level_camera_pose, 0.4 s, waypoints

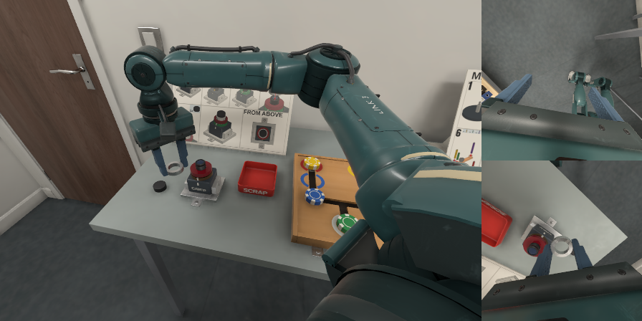R -152 305 371, 0 100 0, -78 0 -62, 39. L -495 208 -55, 0 100 0, 79 0 61, 110. Base. Head -37 38. Camera 1280, 0 62 79, 100 0 0
R462576343500600500422500438039 L376552236500600500579500561110 B500500500 E500500

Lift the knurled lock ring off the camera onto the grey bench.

R454586334501600500404501473027 E501500
